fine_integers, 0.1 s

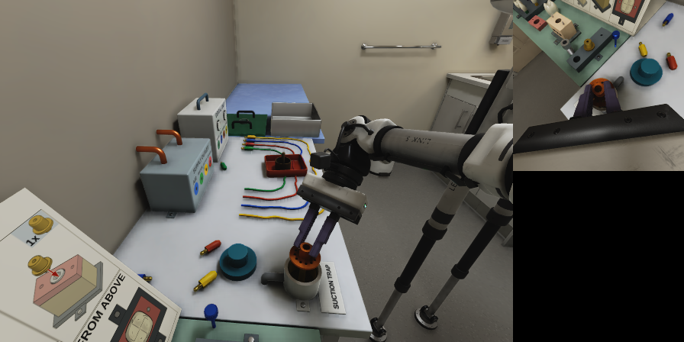R 651 -22 109, 60 41 -69, 57 -82 0, 20. Camera 805 233 438, -20 -83 -52, -97 24 -1
65132,-2192,10852,-25725,-7975,-11009,2030

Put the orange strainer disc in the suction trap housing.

65132,-2191,10352,-25729,-7967,-11020,1653
